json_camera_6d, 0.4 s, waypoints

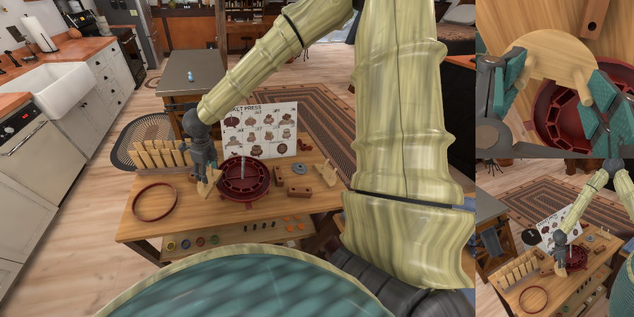R -124 53 673, -1 69 72, 39 -66 64, 68. Base. Camera 704, 0 -69 -72
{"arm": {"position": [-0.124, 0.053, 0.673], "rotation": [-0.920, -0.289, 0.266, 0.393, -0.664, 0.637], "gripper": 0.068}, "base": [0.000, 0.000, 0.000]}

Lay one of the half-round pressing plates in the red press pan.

{"arm": {"position": [-0.047, -0.025, 0.702], "rotation": [-0.555, -0.605, 0.571, 0.832, -0.404, 0.381], "gripper": 0.059}, "base": [0.000, 0.000, 0.000]}
